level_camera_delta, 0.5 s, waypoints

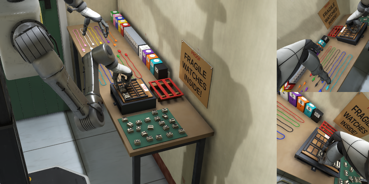R -80 967 1496, -7 100 -2, 94 7 34, 15, tips 15 28 134, 17 69 135, 7 49 67, -12 46 60. L -236 810 1774, 0 100 0, -100 0 8, 104, tips 9 10 133, 25 -112 135, 6 -113 135, -11 -113 131. Base. Camera 1048, 0 56 83, 100 0 0

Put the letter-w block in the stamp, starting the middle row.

R541462465500501499502t500501500i499504501m500498507r501498505 L500500500500500500500 B500500500
